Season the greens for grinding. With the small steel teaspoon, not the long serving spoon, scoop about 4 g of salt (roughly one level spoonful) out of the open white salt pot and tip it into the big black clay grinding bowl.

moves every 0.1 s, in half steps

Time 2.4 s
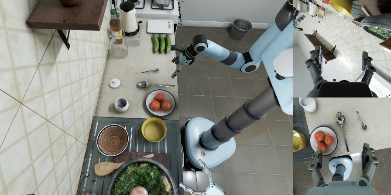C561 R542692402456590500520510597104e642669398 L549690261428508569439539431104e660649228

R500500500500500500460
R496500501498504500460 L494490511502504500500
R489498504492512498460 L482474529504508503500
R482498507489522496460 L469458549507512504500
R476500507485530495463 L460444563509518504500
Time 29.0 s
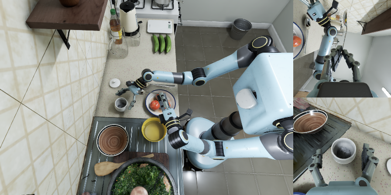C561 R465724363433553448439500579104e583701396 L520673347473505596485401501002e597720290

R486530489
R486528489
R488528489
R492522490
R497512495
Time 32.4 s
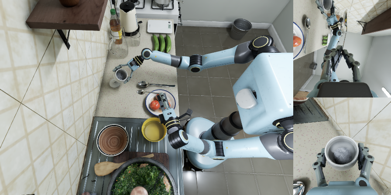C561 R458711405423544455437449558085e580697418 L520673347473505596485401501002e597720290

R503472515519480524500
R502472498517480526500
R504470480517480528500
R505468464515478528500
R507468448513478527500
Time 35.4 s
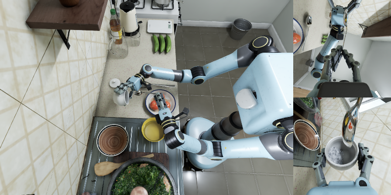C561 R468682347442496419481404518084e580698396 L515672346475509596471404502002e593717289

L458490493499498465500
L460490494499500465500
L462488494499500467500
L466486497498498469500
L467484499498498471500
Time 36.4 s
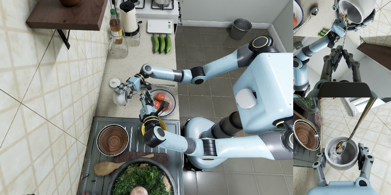C561 R468682347442496419480404519084e580698396 L499667345482521596430428502002e576699287

L502498500
L502498500500500500500
L500498500
L492496498499500494500
L482496496499500485500
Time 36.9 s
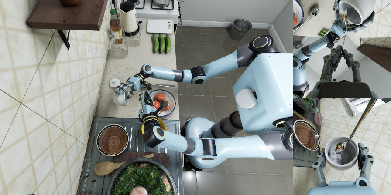C561 R468682347442496419481404519084e580698396 L498667345482522596428431503002e575698287

L478496497499502484500
L478498497499500484500
L480500498499500485500
L482504498500500488500
L484506501
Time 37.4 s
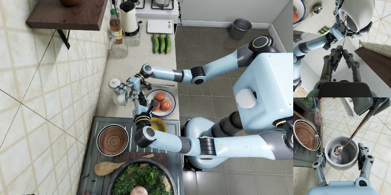C561 R468682347442496419481404519084e580698396 L492668344487524596419441504002e570691286

L487510501500498500500
L492512500500498510500
L498514500500500518500
L500516500501500523500
L504516501501500525500
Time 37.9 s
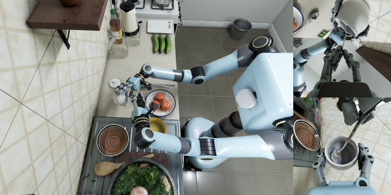C561 R468682347442496419480404518084e580698396 L491672344483522596427431503002e571692286

L508514500501500527500
L510514500501500527500
L511516498503500527500
L512516500503500525500
L510516500501500525500
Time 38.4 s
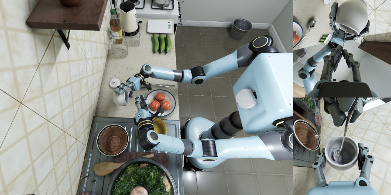C561 R468682347442496419480404518084e580698396 L493676344478516596446416502002e576700286

L510514500501500525500
L510516500501500523500
L508518500501500523500
L508518500501500523500
L508518500499500522500
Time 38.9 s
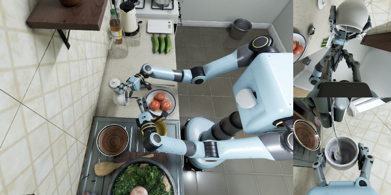C561 R468682347442496419480404518084e580698396 L495681344475510596465406501002e581706286

L510516500499500522500
L510516500501500523500
L508518500501500525500
L506520499501500527500
L504518499503500527500
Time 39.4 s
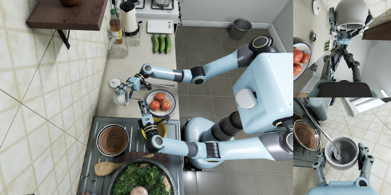C561 R468682347442496419480404518084e580698396 L497686344473504596487401501002e585711286

L504520499503500527500
L506520499500500529500
L506518499501500527500
L510514500500500520500
L516508499501500515500
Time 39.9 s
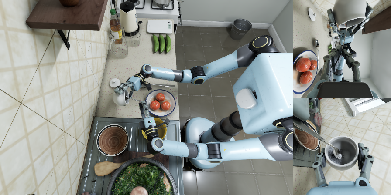C561 R468682347442496419480404518084e580698396 L498691344473497596509400500002e589714286

L525498499500500508500
L529492500
L531490500
L533492499500502498500
L533490499
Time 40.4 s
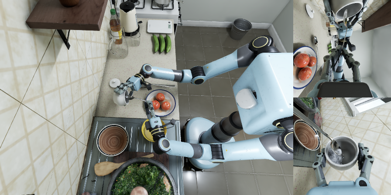C561 R468682347442496419480404519084e580698396 L506689344473497596510401500002e594718286

L533490499500500498500
L533490501500500498500
L533490501501502496500
L531490498501502496500
L527490497501500496500
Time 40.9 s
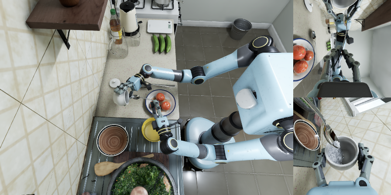C561 R468682347442496419481404519084e580698396 L514687343473498596507400500002e600722285

L518492500
hold
R502498500
hold
hold
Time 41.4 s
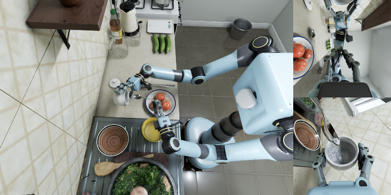C561 R468682347442496419480404518084e580699396 L515686344473498596507400499002e601723286

hold
L494500499
R502498498502500502500 L486502497498500498500
R502498498501500504500 L482502498499500496500
R502498498501500506500 L482500500499500494500
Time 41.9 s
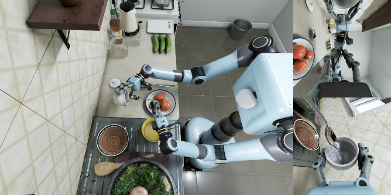C561 R469682347442496419482403518084e581699396 L512687343474499596504400500002e599721285

R502500500500500508500 L481498502500500492500
R502500500500500510500 L481496502498498489500
R502502500500500512500 L482494500499498485500
R502500500501500513500 L484490501500500480500
R502502500501500513500 L486486499499500477500
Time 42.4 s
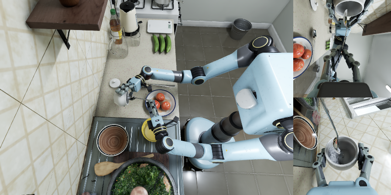C561 R469682347443490419492402517084e581699396 L507685344474503596490400500002e594718285

R502500500500500512500 L488482500499500475500
R502500500500500510500 L490480500497500473500
R500500500500500508500 L489478502498500471500
R500498500501500506500 L487474501498500469500
R502498500499500504500 L485474501501500467500
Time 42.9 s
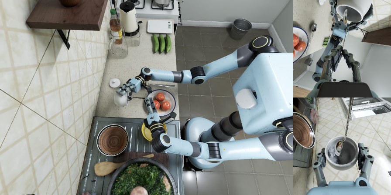C561 R469683347444486419500401517084e581699396 L503680344476511596464407502002e587712286

L484472501499500467500
R502498500500500502500 L485474501498500469500
L488478500499498475500
L490484500500498480500
L494490499
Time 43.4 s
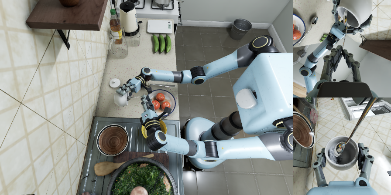C561 R469683347444485419501402517084e581699396 L499675344478517596443418502002e580705286

hold
L500500500500500500500
hold
L502498500
L502498500500500498500
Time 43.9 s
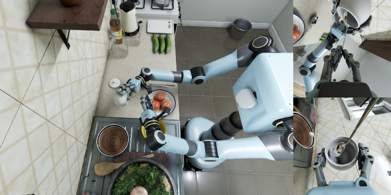C561 R469683347444485419500402517084e581699396 L499675344479518596443418502002e580704286

L494498501500500492500
L485498501499500485500
L482498500498500481500
L482498500497500483500
L482500500
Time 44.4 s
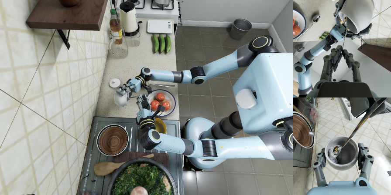C561 R469683347444485419500402517084e581699396 L495675344482521596432426503002e576700286

L484504501
L490508500500500508500
L494514501500500518500
L498516500501500525500
L500514500503498525500
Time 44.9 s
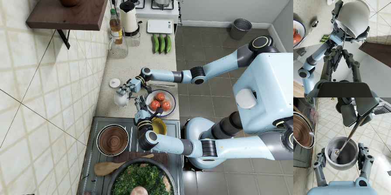C561 R469683347444485419500402517084e581699396 L492678344479518596442418503002e576700286

L504514499503498525500
L506516499501500527500
L508516500501500527500
L508518500501500525500
L506518501501500525500
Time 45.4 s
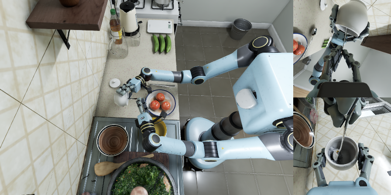C561 R469683347444485419500402517084e581699396 L494683344475512596463407502002e581706286

L506516501501500525500
L506518499501500525500
L504518499501500523500
L504518499501500523500
L506518501501500523500
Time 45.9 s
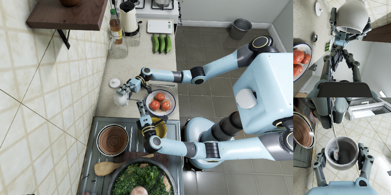C561 R469683347444485419500402517084e581699396 L495688344473505596484401501002e584710286

L506518501501500523500
L506518499501500525500
L504516499501500525500
L504516499501500527500
L506516499501500527500
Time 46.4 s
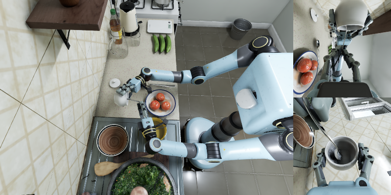C561 R469683347444485419500402517084e581699396 L496693344473498596507400500002e588713286

L506516499501500527500
L510510500500500520500
L518504500500500512500
L527500499
L531498498
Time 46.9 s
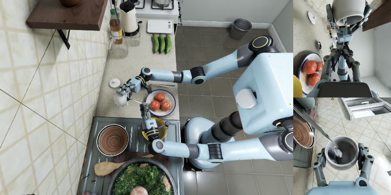C561 R469683347444485419500402517084e581699396 L500695344473495596520402500002e591716285

L533496499
L533496499
L533498501502502498500
L533496501500502498500
L533494499501500494500
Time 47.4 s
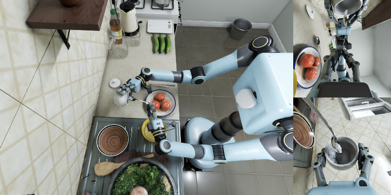C561 R469683347444485419500402517084e581699396 L508694344473495596518402500002e598721285

L533492499500500492500
L531492498500500492500
L527492499499502494500
L518494500501502496500
hold
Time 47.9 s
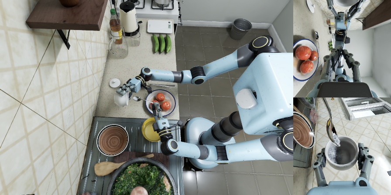C561 R469683347444485419501402517084e581699396 L515692343473497596512401500002e603724285

hold
hold
hold
hold
L486494499499500496500
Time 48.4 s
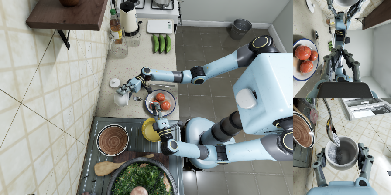C561 R469683347444485419500402517084e581699396 L514692343473497596512401500002e603724285

L469488500500500490500
L463484501501500486500
L467484499500498482500
L476478499499498475500
L482474500499498467500
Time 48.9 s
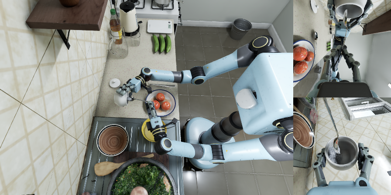C561 R469683347444485419500402517084e581699396 L506688343473502596494400500002e595718285

L485472501498500463500
L485470501498500463500
L485470501498500463500
L485472501499500463500
L485474501499500465500
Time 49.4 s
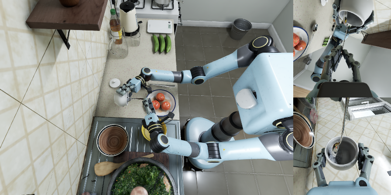C561 R469683347444485419500402517084e581699396 L501681343476512596460408502002e586711285

L484476501498500469500
L484478501498500471500
L484480501499500473500
L484480501499498475500
L482482500499498475500
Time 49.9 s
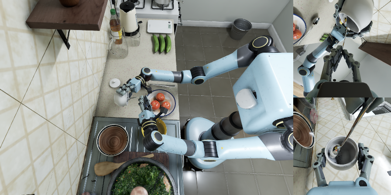C561 R469683347444485419500402517084e581699396 L496676344479519596438422502002e579703286

L482488500500500482500
L482496500500500490500
L485504501500500502500
L490510500500500512500
L496514499500498520500
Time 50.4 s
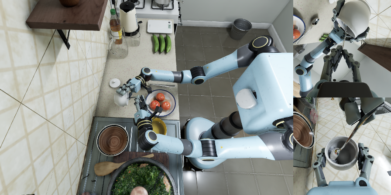C561 R469683347444485419500402517084e581699396 L492677344480520596437423503002e575698286

L498516500501498525500
L502516500503500527500
L504516501503500527500
L504516499501500527500
L506516499501500527500
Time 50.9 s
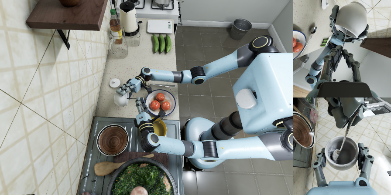C561 R469683347444485419500402517084e581699396 L493681344476513596457410502002e579704286

L506518499501500527500
L504518501501500527500
L504516501501500527500
L504518501501500525500
L504518499501500525500
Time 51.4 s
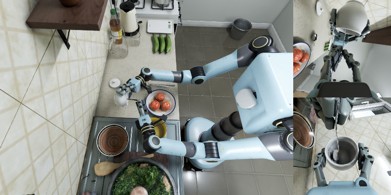C561 R469683347444485419501401517084e581699396 L494687344474507596479402501002e583708286

L504518499501500525500
L502518500503500527500
L502518500503500527500
L500518500501500525500
L500518500501498525500
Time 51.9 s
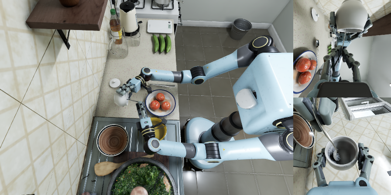C561 R469683347444485419501402517084e581699396 L494692344473499596502400500002e586711285

L498518500501498527500
L500516500501500527500
L508510500502500521500
L520506500501500516500
L531500500
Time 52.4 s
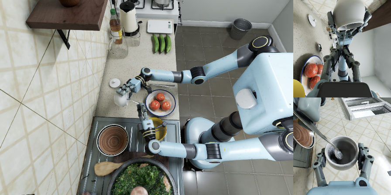C561 R469683347444485419500402517084e581699396 L496695344473493596522402499002e588713285

L533496499500500500500
L533496499
L533496499500502498500
L535496499500502498500
L535496499501500496500
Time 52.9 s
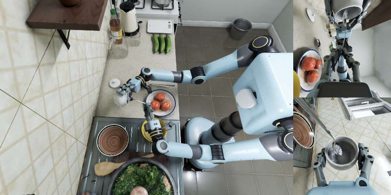C561 R469683347444485419500402517084e581699396 L505694343473494596519402500002e595719285

L535492499501500494500
L533492499500502492500
L531492500500502492500
L529492500500500492500
L520494500
